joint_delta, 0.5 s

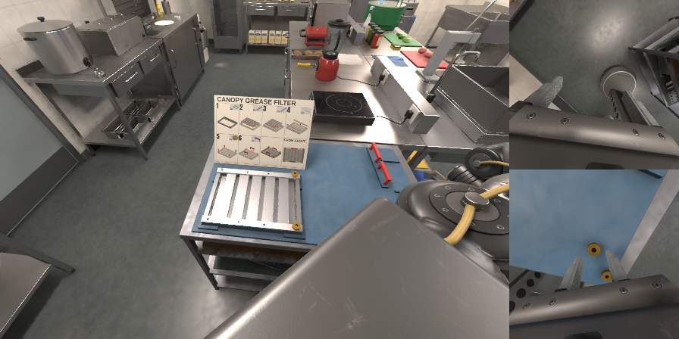R joints 77 117 -120 94 -49 4 -103, 58 -719 70, 0 1 -100, -19 -98 -1, 42. L joints -28 125 23 116 -67 23 136, 417 475 326, 0 0 -100, 0 -100 0, 110. Torso joints 904. Base. Head -35 48. Camera 114 -45 699, 55 -38 -74, -57 -82 0

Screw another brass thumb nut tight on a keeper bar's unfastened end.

R507494481494513498502500 L500501500500500500501500 B500500500
